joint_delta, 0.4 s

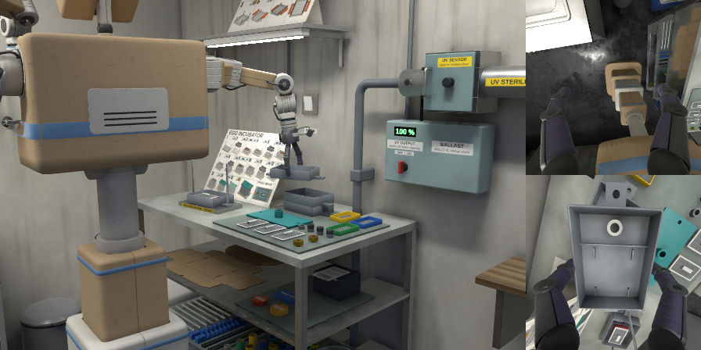R joints 96 39 100 84 71 8 27, 144 -696 159, -12 -7 -99, -49 87 0, 103, tips 0 -61 147, 0 59 147. L joints 142 1 -129 82 -60 55 -103, 431 124 398, 0 0 -100, -1 -100 0, 126, tips 0 75 146, 0 -74 147. Torso joints 636. Base. Camera -1223 432 458, 80 -58 -18, -59 -81 -1

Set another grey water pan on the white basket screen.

R551364462672497472152485t500534499i500448493 L501499501499499502500500 T499 B500500500
